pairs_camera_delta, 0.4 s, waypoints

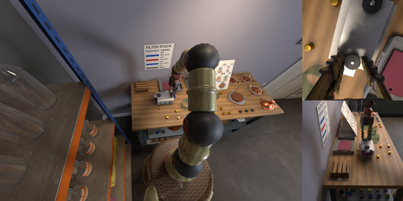R 190 -69 1022, 0 56 83, -45 -74 50, 40. Base. Camera 927, 0 -55 -83

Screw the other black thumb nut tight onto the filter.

position x=+0 y=+0 z=+0 grip=-18
